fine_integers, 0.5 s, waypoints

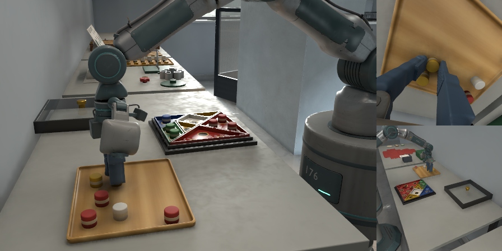R 715 -45 28, 1 9 -100, 0 100 9, 28. Base. Camera 854 653 394, -38 -86 -33, -91 41 0
71461,-4500,2750,-29,31329,1340,2795,0,0,0

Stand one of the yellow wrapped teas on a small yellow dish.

71461,-4500,3750,-212,31335,1315,2099,1,25,2
